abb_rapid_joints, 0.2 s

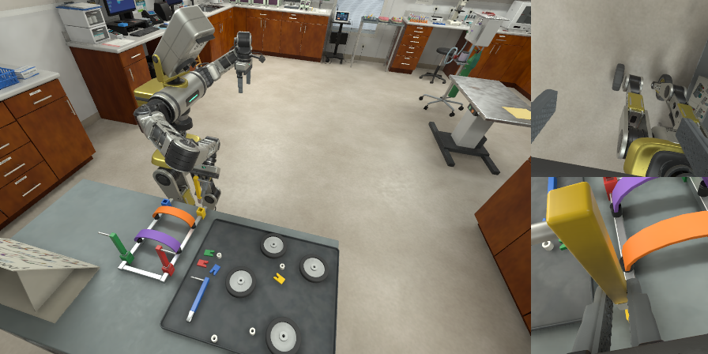R joints 97 40 -129 138 -105 110 11, 255 -299 142, 1 -73 -69, -100 -2 0, 15. L joints 118 65 -74 128 -53 113 -108, 268 241 388, 0 0 -100, 0 -100 0, 110. Torso joints 478. Base. Camera 665 -913 883, -16 72 -67, 96 26 5
T_ROB_R: MoveAbsJ [97.1,40.0,-128.6,138.4,-104.5,109.8,10.5], vmax, fine, tool0;
T_ROB_R: g_MoveTo 14.8;
T_ROB_L: MoveAbsJ [117.5,65.2,-73.9,128.0,-53.1,113.0,-107.6], vmax, fine, tool0;
T_ROB_L: g_MoveTo 110.0;
Set_torso [478.1];
Set_base [0.0,0.0,0.0];

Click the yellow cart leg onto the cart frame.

T_ROB_R: MoveAbsJ [93.6,38.7,-130.3,136.1,-107.8,108.2,11.6], vmax, fine, tool0;
T_ROB_R: g_MoveTo 0.0;
Set_base [0.1,0.0,0.0];
